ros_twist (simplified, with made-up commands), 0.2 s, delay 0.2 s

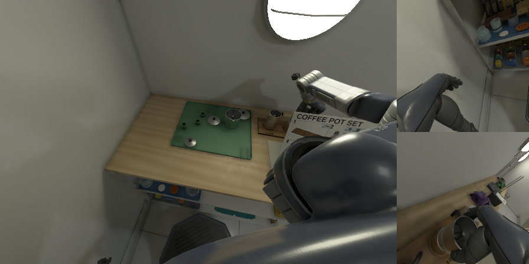R 341 -723 936, 0 0 -100, -24 -97 0, 62, tips 15 8 124, 24 85 125, 7 85 125, -10 43 56, -22 42 51. L 140 362 602, 0 0 -100, -100 -10 0, 96, tips 15 12 123, 21 -106 124, 4 -106 125, -13 -107 122, -28 -104 102. Base. Camera 99 -33 1458, 55 -25 -80, -41 -91 0

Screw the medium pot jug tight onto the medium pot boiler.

right_twist: {linear: {x: 0.004, y: -0.001, z: -0.028}, angular: {x: 0.00, y: 0.00, z: 0.00}}
right_gripper: {position: 0.047}
right_thumb: {thumb_x: 0.000, thumb_y: 0.000, thumb_z: 0.000}
right_index: {index_x: 0.000, index_y: 0.000, index_z: 0.000}
right_middle: {middle_x: 0.000, middle_y: 0.000, middle_z: 0.000}
right_ring: {ring_x: 0.000, ring_y: 0.000, ring_z: 0.000}
right_little: {little_x: 0.000, little_y: 0.000, little_z: 0.000}
left_twist: {linear: {x: 0.000, y: 0.000, z: 0.000}, angular: {x: 0.00, y: 0.00, z: 0.00}}
left_gripper: {position: 0.096}
left_thumb: {thumb_x: 0.000, thumb_y: 0.000, thumb_z: 0.000}
left_index: {index_x: 0.000, index_y: 0.000, index_z: 0.000}
left_middle: {middle_x: 0.000, middle_y: 0.000, middle_z: 0.000}
left_ring: {ring_x: 0.000, ring_y: 0.000, ring_z: 0.000}
left_little: {little_x: 0.000, little_y: 0.000, little_z: 0.000}
cmd_vel: {linear: {x: 0.000, y: 0.000}, angular: {z: 0.00}}
